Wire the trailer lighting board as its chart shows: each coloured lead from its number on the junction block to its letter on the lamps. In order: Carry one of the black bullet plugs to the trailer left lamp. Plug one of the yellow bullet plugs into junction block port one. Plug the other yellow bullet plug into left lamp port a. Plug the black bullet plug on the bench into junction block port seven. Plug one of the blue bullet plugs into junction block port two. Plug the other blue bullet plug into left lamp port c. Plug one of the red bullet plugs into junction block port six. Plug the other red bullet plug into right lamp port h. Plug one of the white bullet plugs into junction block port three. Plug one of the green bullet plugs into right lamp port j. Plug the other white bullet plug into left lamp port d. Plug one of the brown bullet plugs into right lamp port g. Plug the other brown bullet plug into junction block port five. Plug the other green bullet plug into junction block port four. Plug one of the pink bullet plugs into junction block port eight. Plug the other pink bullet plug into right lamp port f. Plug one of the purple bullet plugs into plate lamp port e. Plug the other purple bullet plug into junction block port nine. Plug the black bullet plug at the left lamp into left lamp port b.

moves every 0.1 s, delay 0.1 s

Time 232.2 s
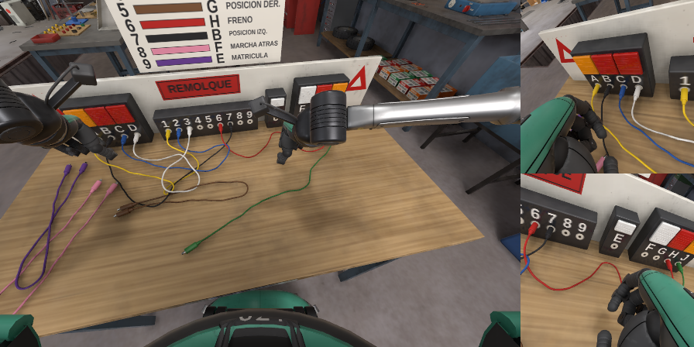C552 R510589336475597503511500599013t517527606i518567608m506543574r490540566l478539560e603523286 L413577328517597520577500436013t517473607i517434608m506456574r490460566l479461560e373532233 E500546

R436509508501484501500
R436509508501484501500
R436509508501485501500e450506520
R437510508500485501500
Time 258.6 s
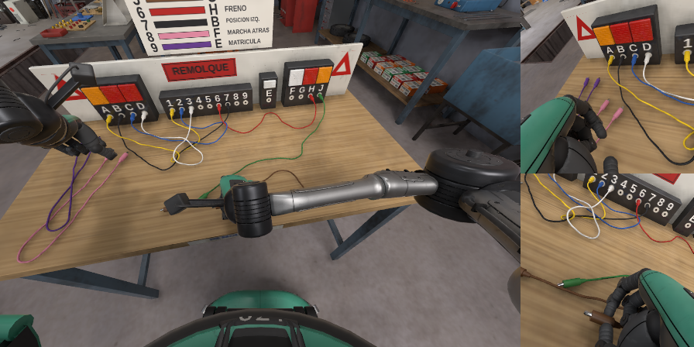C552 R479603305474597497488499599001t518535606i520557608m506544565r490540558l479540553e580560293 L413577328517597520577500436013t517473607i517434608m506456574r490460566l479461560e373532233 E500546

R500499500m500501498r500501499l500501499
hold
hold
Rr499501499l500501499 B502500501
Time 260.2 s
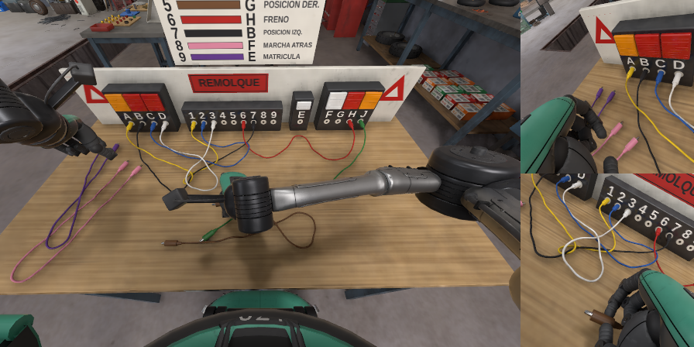C552 R479602304474597497488500599001t518535606i518556608m506545562r490543556l478542551e580559291 L413577328517597520577499436013t517473607i517434608m506456574r490460566l479461560e372532232 E500546

hold
hold
hold
hold
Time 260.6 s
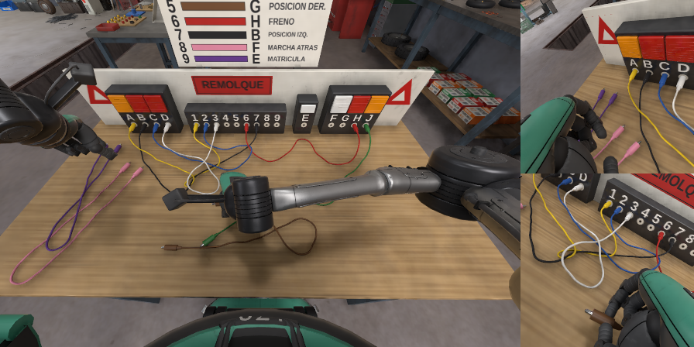C552 R479602305474597497487500599001t518535606i518556608m506545562r490543556l478542551e580560294 L413577328517596520577500436013t517473607i517434608m506456574r490460566l479461560e373532234 E500546

hold
R507491504500504500500
R515481508501509501500
R530476515502519501500
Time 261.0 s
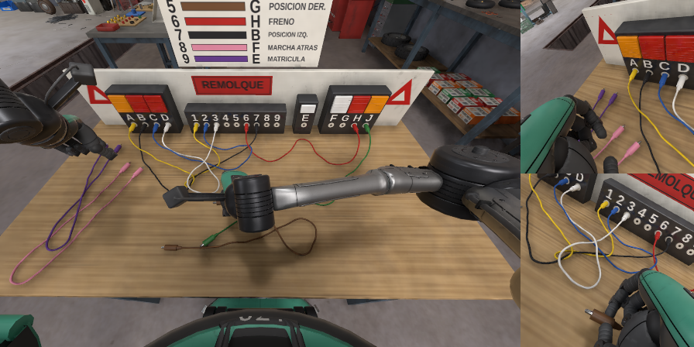C552 R481600305474597498491500600001t518535606i518556608m506545562r490543556l478542551e580559293 L413577328517597520577500436013t517473607i517434608m506456574r490460566l479461560e373532233 E500546

R543479522502528501500e519480499
R551485528502533501500t502511495i503489493e521464502
R554489531503534501500t502513493i503487491e520453503
R554493531503534500500t502515492i502484490e517455501
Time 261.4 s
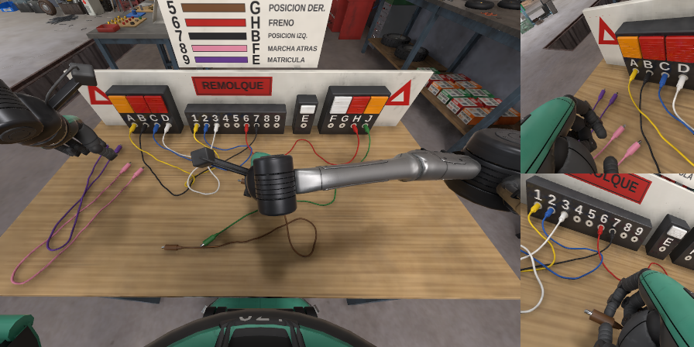C552 R500593317474596513533497594001t518535606i524556608m506545562r490543556l478542551e589547293 L413577328517597520577500436013t517473607i517434608m506456574r490460566l479461560e372532233 E500546

R555495531502535500500t503517490i499483488e514461498
R554497531502534500500t503519489i502482487e512467496
R554499531502534499500t503520488i504481486e510475496
R554500532503533498500e506478497
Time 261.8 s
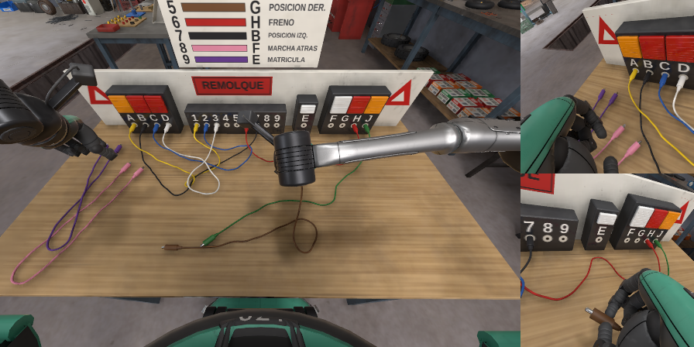C552 R519591328481595525568495573000t519535605i519556607m506545562r490543556l478542551e594536292 L413577328517597520577500436013t517473607i517434608m506456574r490460566l479461560e373532233 E500546

R554502532502532498500e504485497
R553502533502531498500e504493497
R552504532502531499500e503493498
R552506533502529498500e500495500
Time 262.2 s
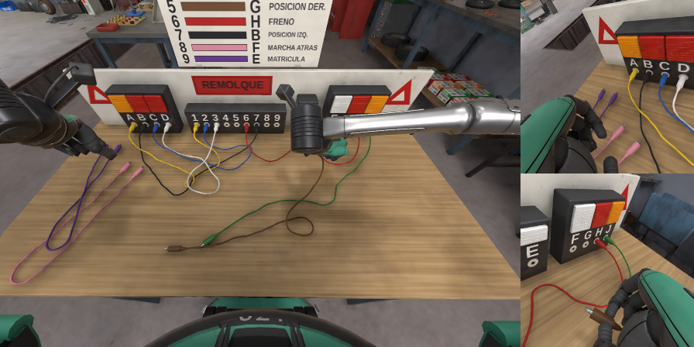C552 R541592342496594533592491537000t519535605i519556607m506545562r490543556l478542551e597530290 L413577328517597520577500436013t517473607i517434608m506456574r490460566l479461560e373532233 E500546

R552507533502527498500e500500500
R551509534502524498500e500506500
R549512533501520499500e497507502
R540514529501513499500
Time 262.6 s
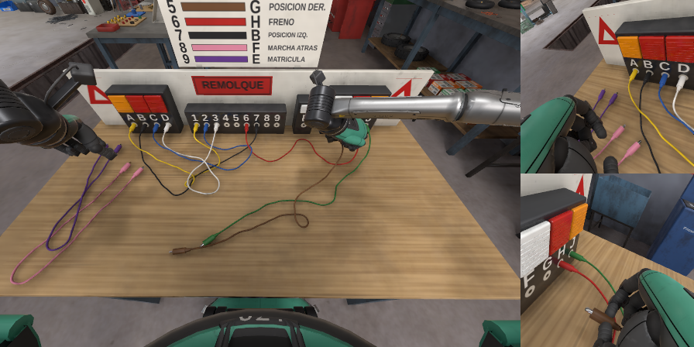C552 R564596357511594534599489499000t519535605i519556607m506545562r490543556l478542551e597530291 L413577328517597520577500436013t517473607i517434608m506456574r490460566l479461560e373532233 E500546

R529513523501506499500
R517512515
R509510509500500500500
R503505504
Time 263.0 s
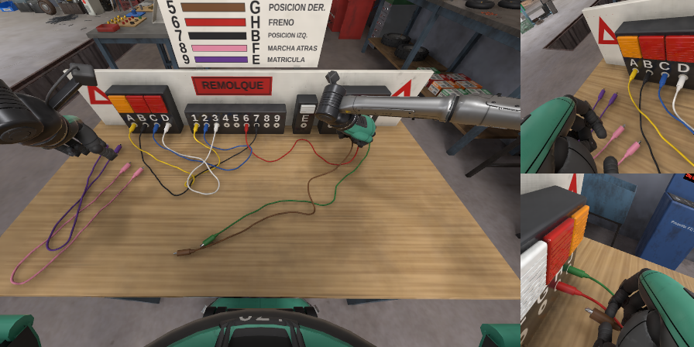C552 R573601364513593533599488493000t519535605i519556607m506545562r490543556l478542551e596532291 L413577328517597520577500436013t517473607i517434608m506456574r490460566l479461560e373532233 E500546

Rt501516491i503484489r500500499
Rt501511495i503488493m500501499r500501498l500501499
Rt500508497i502491495r500501499
R500500500
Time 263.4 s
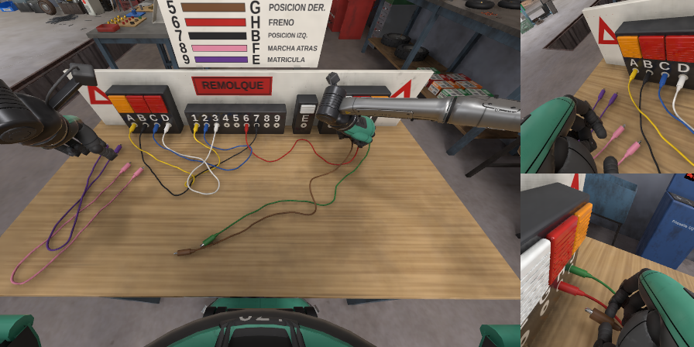C552 R573602364513593533599488493001t519535606i519556608m506546562r490543555l478542550e596533291 L413577328517597520577500436013t517473607i517434608m506456574r490460566l479461560e373532233 E500546

Rt500509496m500499501l500499501
hold
hold
hold
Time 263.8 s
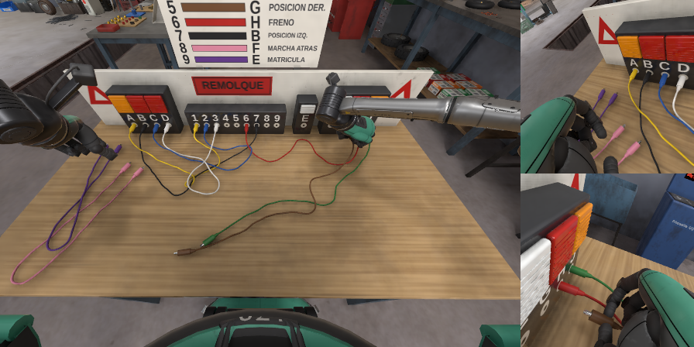C552 R573602364513593534599488493001t518534606i520556608m506545562r490544555l477542550e596533291 L413577328517597520577500436013t517473607i517434608m506456574r490460566l479461560e373532233 E500546

hold
hold
hold
hold
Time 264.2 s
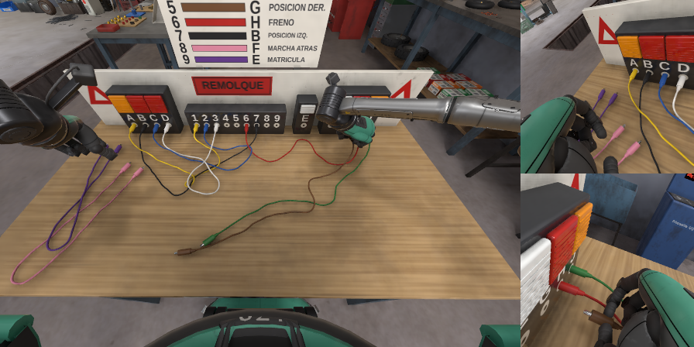C552 R573602364513593534599488493001t518534606i520556608m506545563r490544555l477542551e596533291 L413577328517597520577500436013t517473607i517434608m506456574r490460566l479461560e373532233 E500546

R500503504497498500500
R500506508493496500500
R500508512491494500500
R500508512491494500500
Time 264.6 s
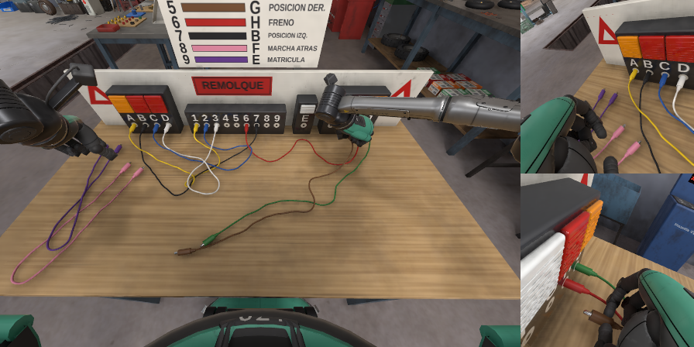C552 R573603366512595528599488497001t518535606i520556608m506545563r490544555l477542551e594533292 L413577328517597520577500436013t517473607i517434608m506456574r490460566l479461560e373532233 E500546

R500506510493495500500
R500504508495496500500
hold
hold
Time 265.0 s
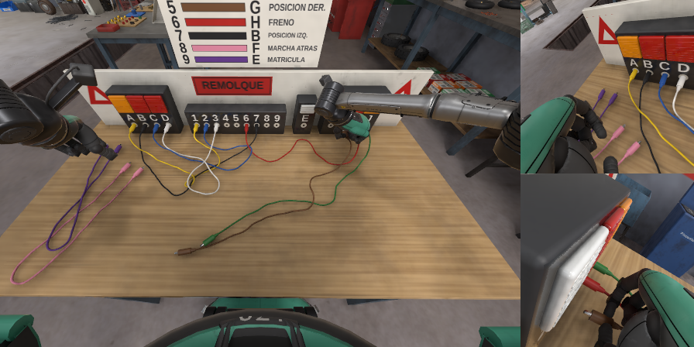C552 R573606370511597520599488505001t518535606i520556608m506545563r490544555l477542551e591534294 L413577328517597520577500436013t517473607i517434608m506456574r490460566l479461560e373532233 E500546

Rt502509495r500499500l501500500
hold
hold
R501499506500504500500
